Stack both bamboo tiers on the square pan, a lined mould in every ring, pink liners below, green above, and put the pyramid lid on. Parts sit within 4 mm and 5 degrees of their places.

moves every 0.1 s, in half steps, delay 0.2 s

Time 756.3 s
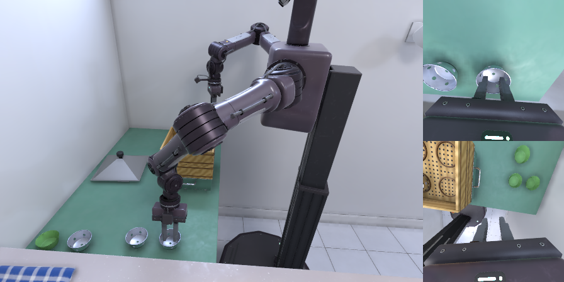C528 R506610545500600500479500598025e564519586 L471674389499597475600500495025e498552362

hold
hold
hold
hold
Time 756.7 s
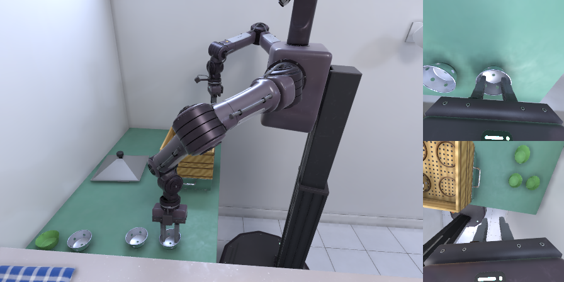C528 R506609545500600500479500598025e564519586 L471674389499597475600500495039e498553362

hold
L503486514
L501472528
L499454549
L498438567e476482525
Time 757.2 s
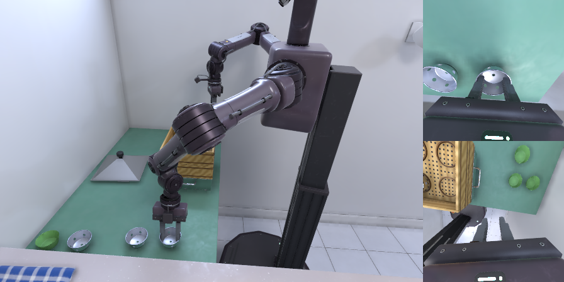C528 R506609545500600500479500598025e564519586 L471672391499597475600500495040e498552362

L500428577500500500500e471478532
L499426580e470480536
L501428579e467478543
L500428577500500500500e465466551
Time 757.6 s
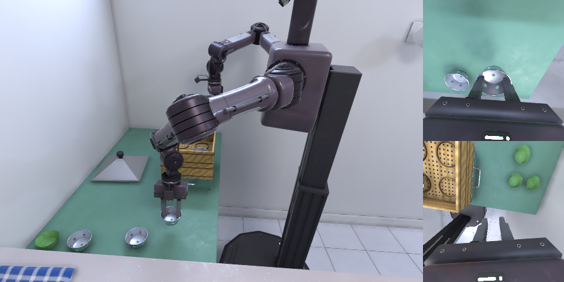C528 R506610545500600500479500598025e564519586 L470659406499597475600500495040e494549366

Re496500499 L498426578e463450564
L499426580e465432572
L501428579e472428577
L500428577e481420583
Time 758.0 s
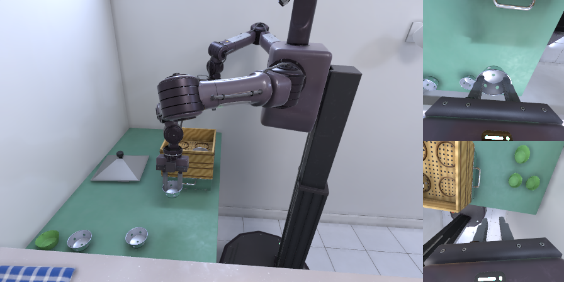C528 R506610545500600500479500598025e564519586 L469641425498597476600500495040e485537381

L500428577e490424579
L498426578e499430580
L499432582e505436582
L500440586e508448586
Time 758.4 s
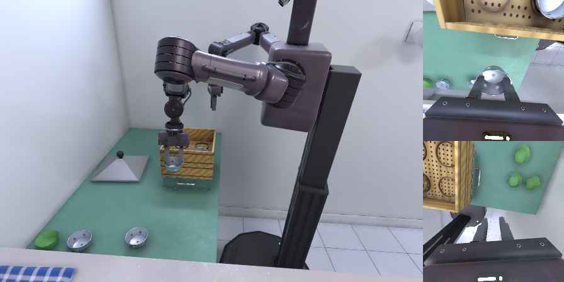C528 R507610545500600500479500598025e564519586 L468625443498597475600500495040e482520398

L499456592e509468590
L498474598e513478599
L498502596e511500602
L498530586e505526591
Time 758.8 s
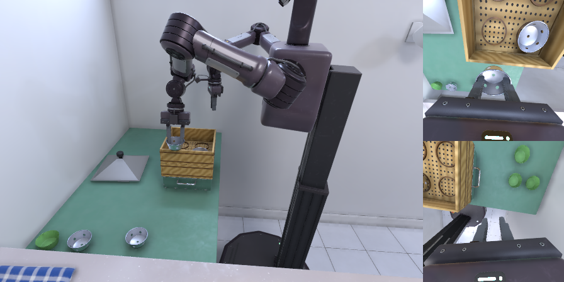C528 R507610545500600500479500598025e564519586 L468615464499597475600500495040e485511418

L500564557
L500584531
L500572510
L500546502
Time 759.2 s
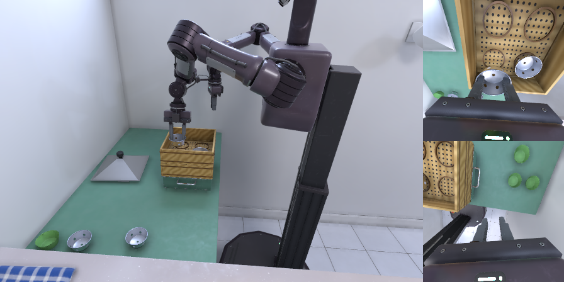C528 R507610546500600500479500598025e564519586 L467627478499597475600500495040e485520434

L502520500
hold
hold
hold
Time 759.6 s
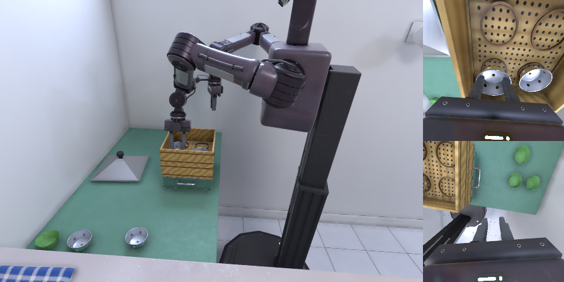C528 R507610545500600500479500598025e564519586 L467634479499597475600500495040e484524436

hold
hold
L501500494
L500500492
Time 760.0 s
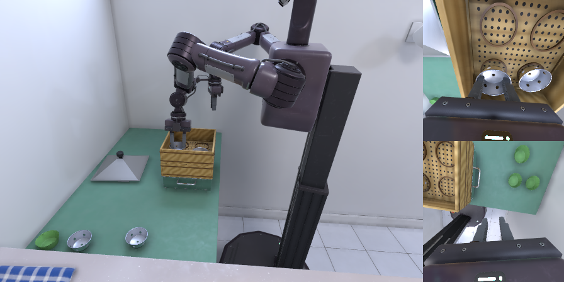C528 R507610546500600500479500598025e564519586 L467634479499597475600500495040e484524436

hold
L501498496
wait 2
L502508498
L502520498
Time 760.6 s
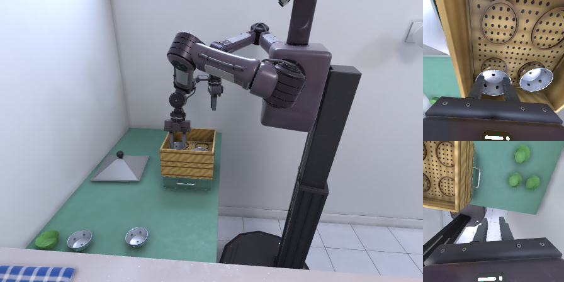C528 R507610546500600500479500598025e564519586 L467634478499597475600500495040e484524435

L502522498
L504518497
L502512498
L502508498500500500490
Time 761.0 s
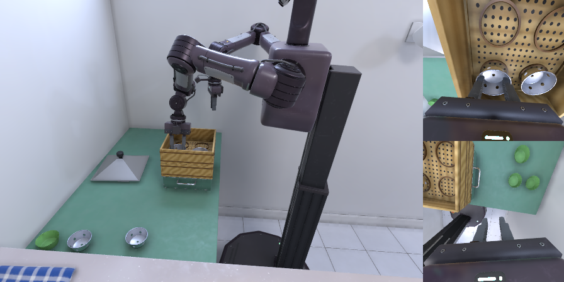C528 R507610546500600500479500598025e564519586 L467638478499597475600500495040e483527436

L501504496500500500490
L501502496500500500490
hold
hold
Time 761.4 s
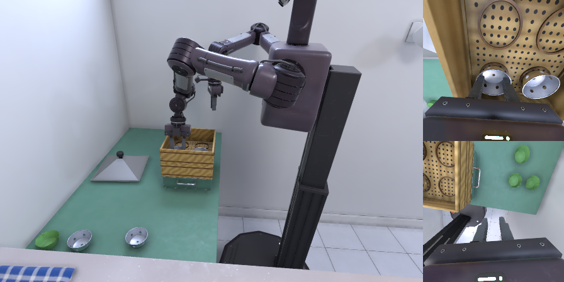C528 R507610546500600500479500598025e564519586 L467639478499597475600500495040e483528436

L502500498500500502494
hold
L504498497
hold
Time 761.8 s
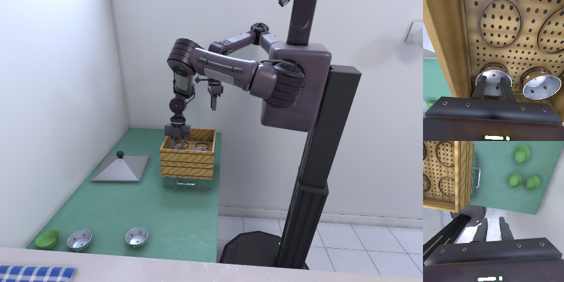C528 R506610546500600500479500598025e564519586 L467640478498597475600501495030e483528437

hold
L501480496
L499460494
L497434482502500500500
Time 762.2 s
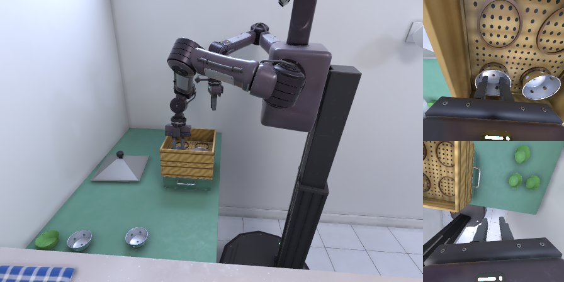C528 R507610546500600500479500598025e564519586 L467639478498597475600501495025e483527436

L493418465504500499500
L484428434506500499500
L477454411506500499500
L473490399508500499500e497486407
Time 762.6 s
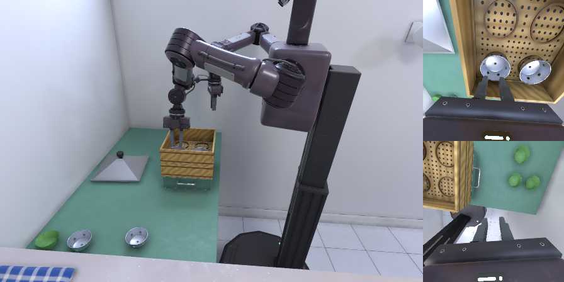C528 R507610546500600500479500598025e564519586 L465624473498597477600501495025e483517423

L473520399508500499500
L474540403508500499500e495532409
L475550409506500501500e498546411
L477556409506500501500e502558414
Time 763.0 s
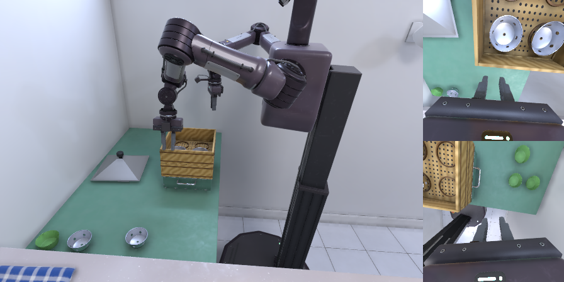C528 R507609545500600500479500598025e564519586 L460623454499598482600500495025e483516407

L477556409506500499500e509566415
L475556409508500499500e516562422
L475556409508500500500e522556431
L475554411506500501500e526554434
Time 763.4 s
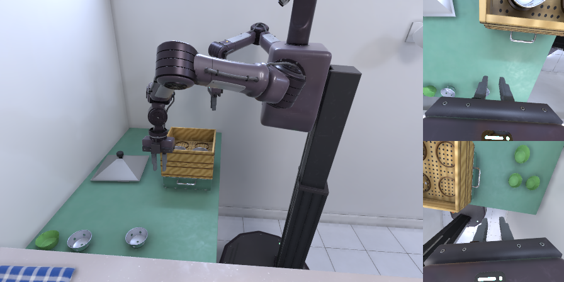C528 R507610545500600500479500598025e565519586 L454637432500599488600500495025e485531382

L477554411506500501500
L475556411506500501500
L476554413508500500500e522536467
L476552415508500500500
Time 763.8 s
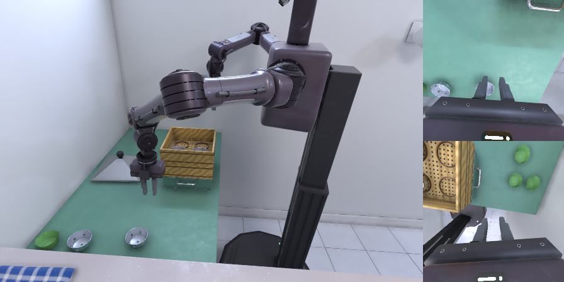C528 R506609545500600500479500598025e564519586 L448649412500600494600500495025e491540369

L479550419506500501500
L484538436504500501500
L491522461
L497508484
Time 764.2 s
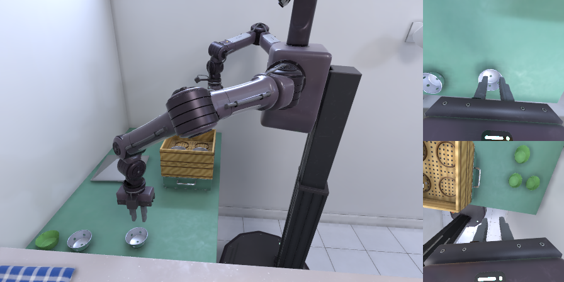C528 R506609545500600500479500598025e565519586 L443661393500600499600500495025e495546365

L502500498
hold
hold
L502498500
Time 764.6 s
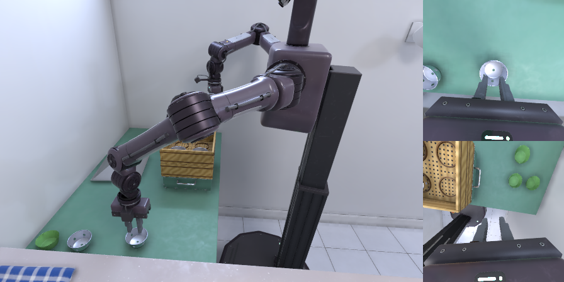C528 R506609545500600500479500598025e565519586 L441663390500600500600500495025e495547365

hold
L502508502
L502528502502500500500
L502540502
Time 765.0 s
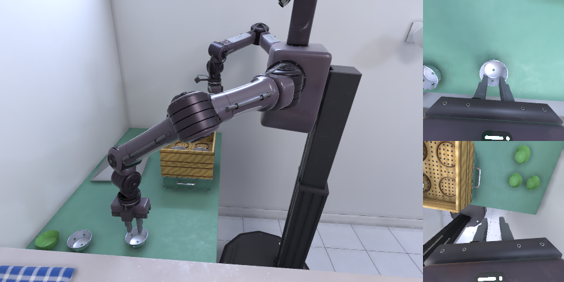C528 R506609545500600500479500598025e564519586 L441664389500600500600500495025e495547365

L502540502
L502532502
L502522502
L502512502498500500516
